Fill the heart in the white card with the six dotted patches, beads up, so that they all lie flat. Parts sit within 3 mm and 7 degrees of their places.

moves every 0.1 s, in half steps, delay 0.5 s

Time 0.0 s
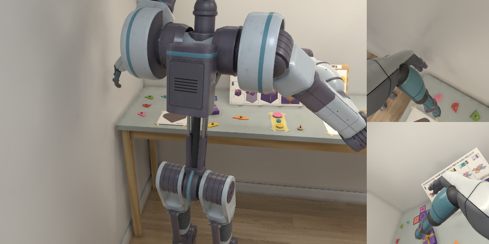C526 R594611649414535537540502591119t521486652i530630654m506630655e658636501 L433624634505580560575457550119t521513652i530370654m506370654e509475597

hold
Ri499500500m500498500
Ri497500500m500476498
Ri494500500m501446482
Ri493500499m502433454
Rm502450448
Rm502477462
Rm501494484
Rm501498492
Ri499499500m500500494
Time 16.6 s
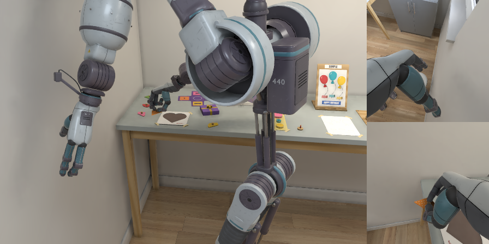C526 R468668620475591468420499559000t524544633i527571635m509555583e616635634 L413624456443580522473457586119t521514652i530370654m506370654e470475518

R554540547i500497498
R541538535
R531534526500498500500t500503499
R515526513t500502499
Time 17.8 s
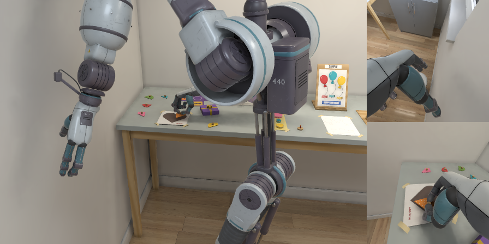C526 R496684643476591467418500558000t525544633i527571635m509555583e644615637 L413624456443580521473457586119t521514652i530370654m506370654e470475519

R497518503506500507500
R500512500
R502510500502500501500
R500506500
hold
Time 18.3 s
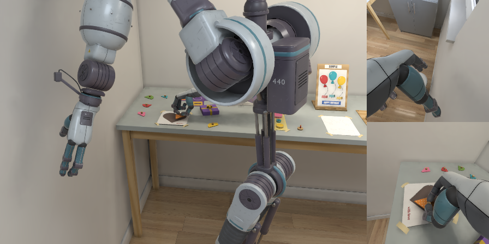C526 R495687644474591468419498559000t525544633i527571635m509555584e643617636 L413624456443580521473457586119t521514652i530370654m506370654e470475519

R500502498
R503500497
R503500497
R503500497
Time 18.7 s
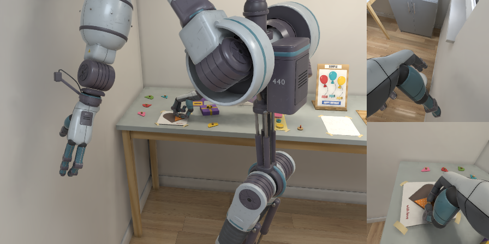C526 R494690644472591471419493559000t525544633i527571635m509555584e644619635 L413624456443580522473457586119t521514652i530370654m506370654e470475518

R501502498497500497500
R500502500494500493500
R498504500494500491500
R498504500494500491500e487492513
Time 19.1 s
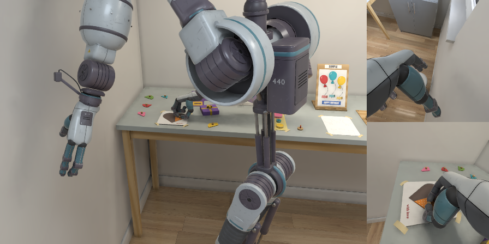C526 R495691644471591471419493559000t525544633i527572635m509555584e644620634 L413624456443580521473457586119t521514652i530370654m506370654e470475519

hold
R500504502i501496499
Rt500503499i501496498m500500499
Ri501495498m500501497
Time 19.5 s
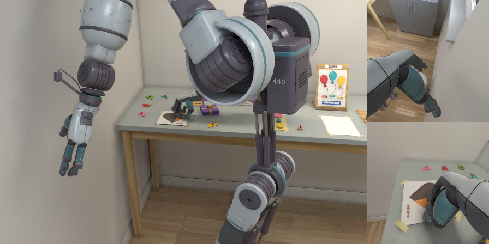C526 R495691644474591469419496559000t525544633i527572635m509555584e644619635 L413624456443580521473457586119t521514652i530370654m506370654e470475519

Rt500504499
Rm500501497
Rt500505499i501494498m500500498
R500500500i501494497
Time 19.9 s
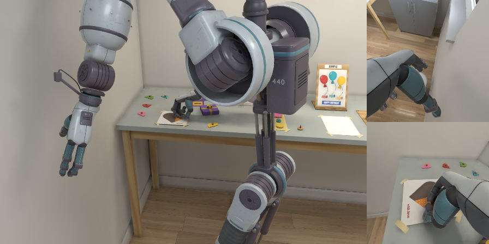C526 R495691644477591467419501559000t525544633i527572635m509555584e642618637 L413624456443580521473457586119t521514652i530370654m506370654e470475519

R500498500t500503499i501496498m500500499
Rt500501499i500498499m500500501
Rt500499500i500500499
Ri500501500m500500501
Rt500499500
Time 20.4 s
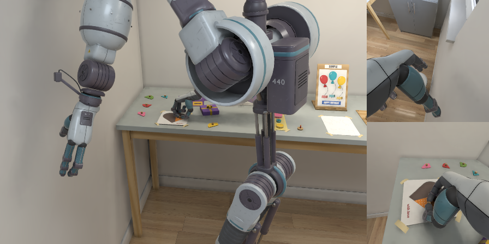C526 R495691644477592467419501559000t525545633i527571635m509556579e642618637 L413624456443580521473457586119t521514652i530370654m506370654e470475519

Rt500499500i500502500
Rt500496500i499504500
hold
Rm500499503
Ri500501500m500499507
Ri500501500m500500507
Rm500500508
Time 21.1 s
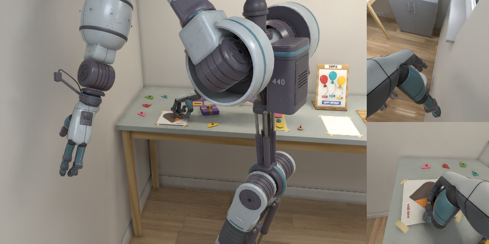C526 R495691644477592467419501559001t524543633i527573635m509556580e642618637 L413624456443580522473457586119t521514652i530370654m506370654e470475519

R500498500m500500506
R500494500
R500490502m500500502
R500484500m500500501
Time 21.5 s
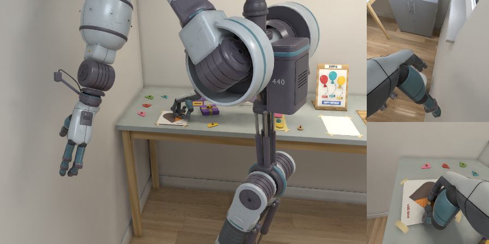C526 R495691644477592467419501559006t524539633i526577635m509554585e642618637 L413624456443580522473457586119t521514652i530370654m506370654e470475519

R500476500500502500500m500500501
R499466504500506500500
R496458511498512500500
R489450531498520500500
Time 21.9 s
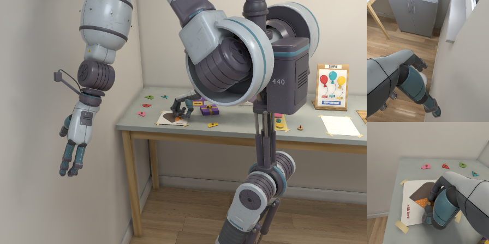C526 R495690644477592467419501559006t524539633i526577635m509554592e642618637 L413624456443580521473457586119t521514652i530370654m506370654e470475519

R482448556500524500500
R473452578500528502500
R468462592500530502500
R466474599500532502500
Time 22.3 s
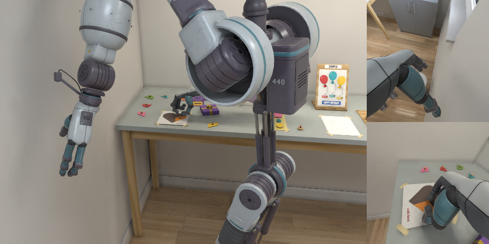C526 R495684645476591467421501561006t524539633i526577635m509554593e643616638 L413624456443580522473457586119t521514652i530370654m506370654e470475519

R463482605500532502500
R463490605500532502500
R465496603500534502500e437528505
R465502605502534500500
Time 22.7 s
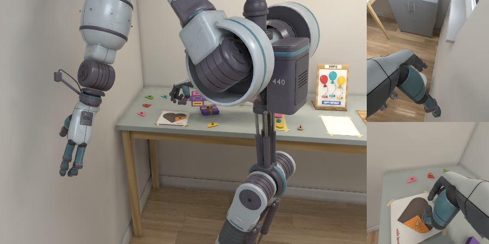C526 R490674658469591472434501575006t524539633i526577635m509554593e640616638 L413624456443580521473457586119t521514652i530370654m506370654e470475519

R463506605502532500500
R463512603502532501500
R464520601502534501500
R468526592504530501500
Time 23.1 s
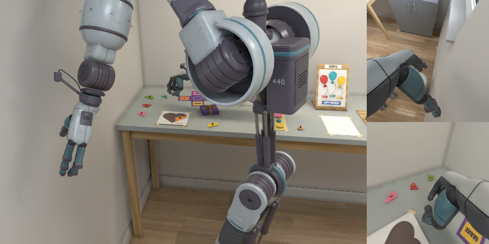C526 R482670680462590478452501588006t524539633i526577635m509554593e630622639 L413624456443580521473457586119t521514652i530370654m506370654e470475519

R472530581504526501500
R476530565502524501500
R481526550502520501500e448508496
R487520534504512499500
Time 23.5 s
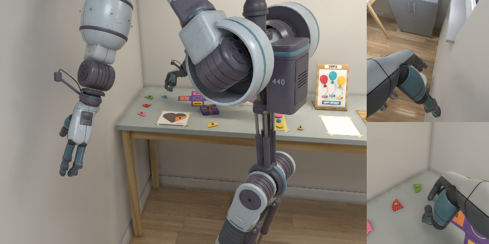C526 R474672702458590487474502597006t524539633i526577635m509554593e615628640 L413624456443580521473457586119t521514652i530370654m506370654e470475519

R493512522504506499500
R496508509502504500500
hold
hold
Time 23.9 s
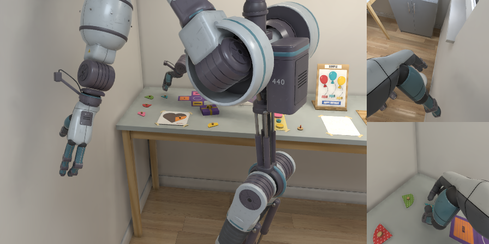C526 R468677718455589495492502600006t524539633i526577635m509554593e599632639 L413624456443580521473457586119t521514652i530370654m506370654e470475519

hold
R490500500
R479500499
R465502498
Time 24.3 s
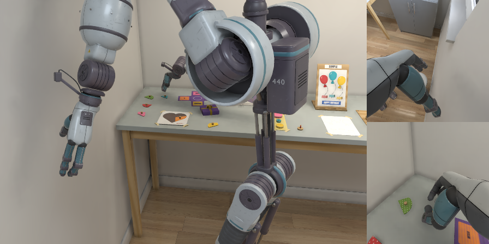C526 R467680723455590498497501600006t524539633i526577635m509554593e593632638 L413624456443580521473457586119t521514652i530370654m506370654e470475519

R452504499
R436506499
R425512497
R434522497
R452532499
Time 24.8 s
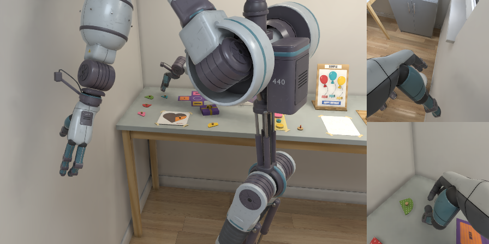C526 R465680723455589498497500600006t524539633i526577635m509554593e591633638 L413624456443580521473457586119t521514652i530370654m506370654e470475519

R475536500
R492536500
R500530500
R501524498
